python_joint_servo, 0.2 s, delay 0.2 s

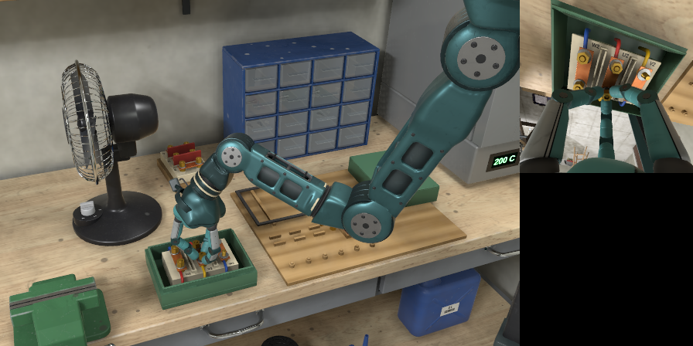R joints -16 15 98 18 -77 154, 492 153 76, 0 0 -100, -73 -69 0, 12, tips 0 -14 150, 13 7 151, -13 7 152. Torso joints 824. Base. Camera -111 836 833, 48 -70 -53, -82 -57 2
arm.servo_j([-0.280, 0.257, 1.711, 0.309, -1.339, 2.694])
arm.gripper.move(0.012)
arm.move_thumb(0.000, -0.014, 0.150)
arm.move_index(0.013, 0.007, 0.151)
arm.move_middle(-0.013, 0.007, 0.152)
torso.move(0.824)
base.move(0.000, 0.000, 0.000)

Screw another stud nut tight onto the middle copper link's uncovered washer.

arm.servo_j([-0.200, 0.397, 1.493, 0.694, -1.725, 1.888])
arm.gripper.move(0.016)
arm.move_thumb(0.000, -0.019, 0.151)
arm.move_index(0.015, 0.008, 0.151)
arm.move_middle(-0.010, 0.006, 0.151)
